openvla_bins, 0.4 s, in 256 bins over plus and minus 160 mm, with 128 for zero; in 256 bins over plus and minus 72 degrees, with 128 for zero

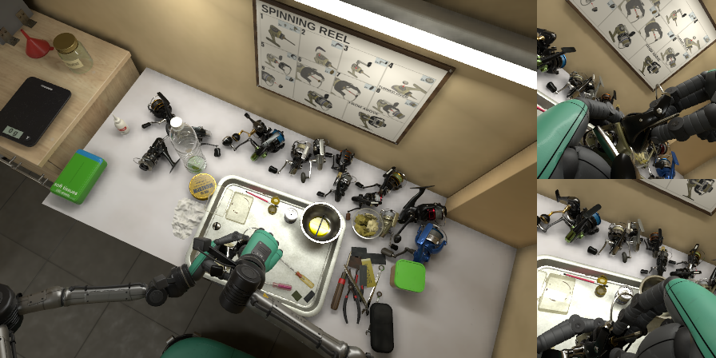R -43 164 815, -24 30 92, 60 -70 38, 12, tips 15 34 124, 24 61 126, 6 61 126, -10 41 65, -21 39 60. L -56 198 852, 99 16 0, -15 92 -35, 76, tips 15 0 125, 24 -94 125, 4 -89 125, -10 -43 55, -22 -42 51. Base. Camera 1039, 0 -36 -93

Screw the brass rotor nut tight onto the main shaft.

131 124 121 133 118 119 31 128 128 128 128 128 128 128 128 128 128 127 128 128 128 128 128 128 128 128 128 128 163 128 128 128 128 128 128 128 128 128 128 128 128 128 128 128 128 128 128
